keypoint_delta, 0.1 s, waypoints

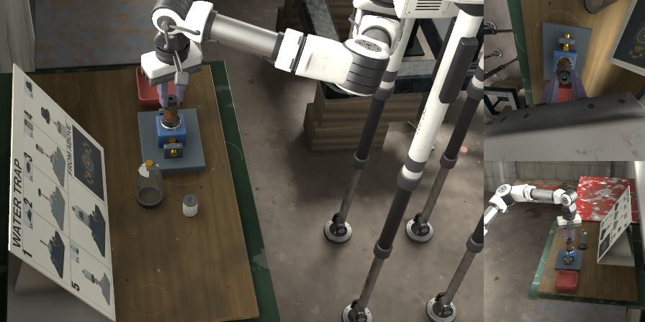R -57 1179 1160, 0 100 0, -87 0 -49, 24. Base. Camera 1338, 6 76 65, 100 -7 0

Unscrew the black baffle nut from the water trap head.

R500500500494499533508500471 B500500500
